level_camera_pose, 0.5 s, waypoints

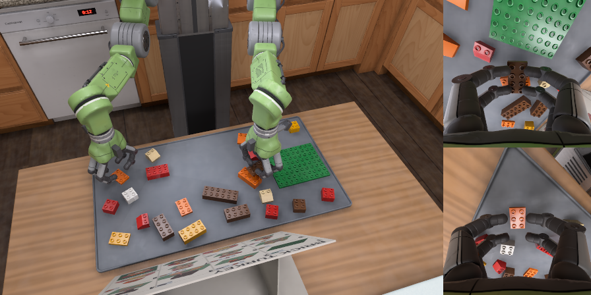R -295 770 564, 0 100 0, 62 0 79, 27, tips 18 -21 131, 18 21 131, -18 21 131, -18 -22 131. L 107 758 570, -1 100 0, 56 0 -83, 19, tips 18 17 130, 18 -18 130, -18 -17 130, -18 16 130. Base. Camera 806, 0 76 65, 100 0 0
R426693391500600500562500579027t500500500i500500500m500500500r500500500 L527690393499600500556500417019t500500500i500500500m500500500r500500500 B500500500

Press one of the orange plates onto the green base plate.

R426693391500600500562500579026 L556692399500600500530500405005t500493496i500511494m500509495r500490495
